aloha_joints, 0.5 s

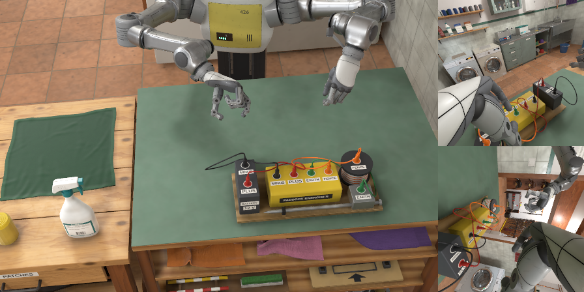R joints 102 41 -71 83 90 -33 -49, 804 75 290, 82 22 -53, -22 97 7, 34, tips 14 16 125, 16 85 126, 7 47 80, -11 43 71. L joints 103 81 -74 89 106 -66 41, 703 352 296, 1 -38 -93, -100 0 0, 11, tips 16 -31 122, 18 -70 124, 7 -47 80, -11 -43 71. Torso joints 558. Base. Camera 1958 244 1459, -66 -12 -74, -14 99 -4
[1.796, 1.416, -1.295, 1.549, 1.856, -1.157, 0.720, 0.11, 0.016, -0.031, 0.122, 0.018, -0.070, 0.124, 0.007, -0.047, 0.080, -0.011, -0.043, 0.071, 1.778, 0.718, -1.244, 1.449, 1.572, -0.570, -0.847, 0.33, 0.014, 0.016, 0.125, 0.016, 0.085, 0.126, 0.007, 0.047, 0.080, -0.011, 0.043, 0.071, 0.558, 0.000, 0.000, 0.000]

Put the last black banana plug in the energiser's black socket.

[1.795, 1.416, -1.295, 1.549, 1.856, -1.158, 0.720, 0.10, 0.016, -0.031, 0.122, 0.018, -0.070, 0.124, 0.007, -0.047, 0.080, -0.011, -0.043, 0.071, 1.774, 0.733, -1.233, 1.455, 1.589, -0.582, -0.864, 0.33, 0.014, 0.016, 0.125, 0.016, 0.085, 0.126, 0.007, 0.047, 0.080, -0.011, 0.042, 0.071, 0.558, 0.000, 0.000, 0.000]
